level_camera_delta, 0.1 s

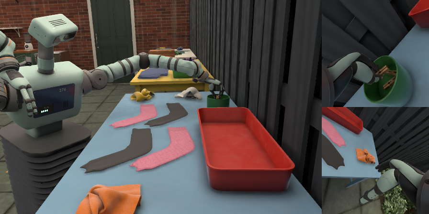R -394 201 705, 0 100 0, 73 0 -68, 81, tips 13 -10 103, 18 89 104, 3 90 105. L 292 352 1339, 21 98 -3, -97 21 15, 8, tips 13 -28 105, 18 -47 106, 4 -49 105. Base. Camera 425, -1 29 96, 100 4 0

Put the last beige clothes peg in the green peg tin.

R500500500500500500500 L501506500500500500492t503485495i499512496m500504498 B500500500
